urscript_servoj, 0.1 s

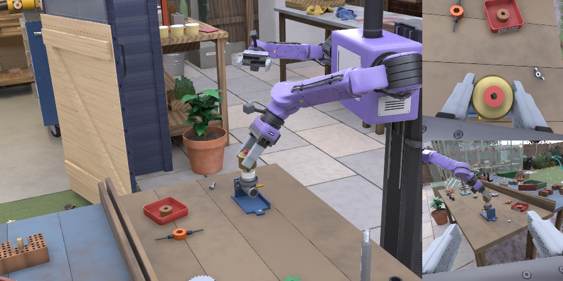R joints 131 116 52 128 -8 -65 117, 397 -253 1060, 33 94 -7, 94 -33 11, 94. L joints 135 62 38 124 46 62 56, 545 276 924, 61 4 -79, 6 -100 0, 51. Torso joints 689. Camera 822 1690 1543, -12 -93 -36, -99 15 -6
servoj([2.2918, 2.0217, 0.9039, 2.2374, -0.1393, -1.1277, 2.0380]) # right
rq_move(0) # right
servoj([2.3562, 1.0872, 0.6578, 2.1585, 0.7995, 1.0852, 0.9776]) # left
rq_move(118) # left
set_torso([0.689])

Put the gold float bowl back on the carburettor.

servoj([2.3116, 1.0811, 0.6489, 2.1547, 0.7507, 1.0561, 1.0268]) # left
rq_move(145) # left
